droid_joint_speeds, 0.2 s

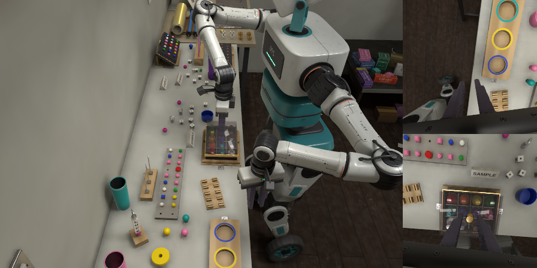R joints 103 4 -109 106 -81 69 -65, 328 38 110, -1 0 -100, -28 -96 0, 36. L joints 117 98 -120 127 -95 89 -57, 299 419 123, 0 0 -100, 100 5 0, 25. Torso joints 386. Base. Camera 578 1018 1029, -12 -72 -69, -99 17 0

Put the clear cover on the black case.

[0.22, 0.37, 0.16, 0.27, 0.19, 0.17, -0.13, 0.72, 0.00, -0.01, 0.00, 0.00, 0.00, 0.00, 0.01, 0.80, 0.000, 0.000, 0.000, 0.00]
